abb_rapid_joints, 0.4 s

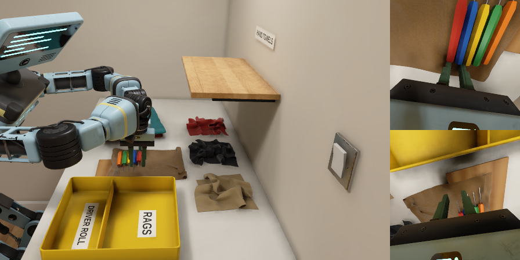R joints 133 26 -91 85 98 -93 -31, 574 -121 66, -1 1 -100, -100 0 1, 30. L joints 129 20 -91 86 93 -90 -24, 560 67 24, 0 0 -100, -100 0 0, 20. Torso joints 275. Base. Camera 627 -1196 661, 12 91 -40, 99 -10 5
T_ROB_R: MoveAbsJ [133.2,26.1,-91.0,85.5,97.8,-93.1,-30.6], vmax, fine, tool0;
T_ROB_R: g_MoveTo 29.8;
T_ROB_L: MoveAbsJ [128.6,19.6,-91.3,85.9,93.2,-90.4,-23.9], vmax, fine, tool0;
T_ROB_L: g_MoveTo 19.9;
Set_torso [275.2];
Set_base [0.0,0.0,0.0];

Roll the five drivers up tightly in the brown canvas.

T_ROB_L: MoveAbsJ [129.1,20.5,-91.0,86.4,93.7,-91.3,-24.3], vmax, fine, tool0;
Set_base [-0.1,0.1,0.0];
